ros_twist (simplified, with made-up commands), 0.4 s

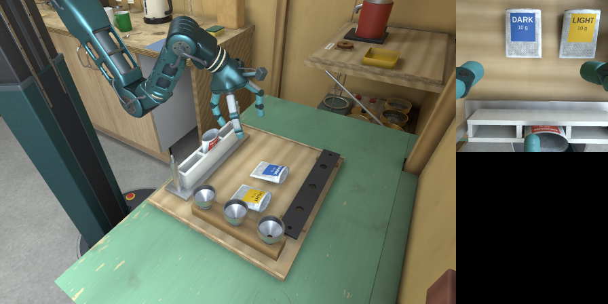R 512 -175 170, 25 -15 -96, -86 -49 -15, 103, tips 0 -60 153, 52 30 153, -52 30 153. Base. Camera 505 -757 560, -4 76 -64, 100 2 -3

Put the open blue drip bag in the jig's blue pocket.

twist: {linear: {x: 0.167, y: -0.062, z: -0.089}, angular: {x: 0.32, y: 0.53, z: -0.01}}
gripper: {position: 0.103}
thumb: {thumb_x: 0.000, thumb_y: 0.000, thumb_z: 0.000}
index: {index_x: 0.000, index_y: 0.000, index_z: 0.000}
middle: {middle_x: 0.000, middle_y: 0.000, middle_z: 0.000}
cmd_vel: {linear: {x: 0.000, y: 0.000}, angular: {z: 0.000}}
